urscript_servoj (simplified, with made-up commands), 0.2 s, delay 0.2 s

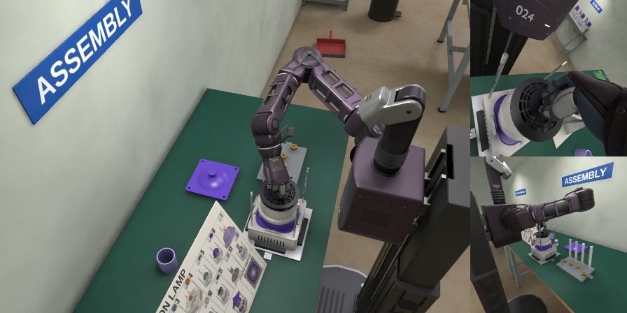R joints 107 41 -103 128 128 -57 -54, 300 -24 207, 1 -1 -100, -61 80 -1, 13, tips 13 26 104, 20 52 105, 6 53 105, -9 36 47, -18 35 43. Torso joints 645. Base. Camera 169 662 1124, 24 -62 -74, -95 -32 -3
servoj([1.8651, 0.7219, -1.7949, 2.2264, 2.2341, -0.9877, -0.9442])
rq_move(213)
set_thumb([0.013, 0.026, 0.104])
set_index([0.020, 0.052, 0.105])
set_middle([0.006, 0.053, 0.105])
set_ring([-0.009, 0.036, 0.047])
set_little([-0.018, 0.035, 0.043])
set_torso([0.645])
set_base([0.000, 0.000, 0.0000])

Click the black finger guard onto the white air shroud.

servoj([1.8283, 0.7152, -1.8193, 2.2332, 2.1834, -0.9574, -0.9413])
rq_move(255)
set_thumb([0.014, 0.037, 0.101])
set_index([0.019, 0.046, 0.103])
set_middle([0.005, 0.048, 0.103])
set_ring([-0.009, 0.035, 0.047])
set_base([0.000, 0.000, -0.0002])
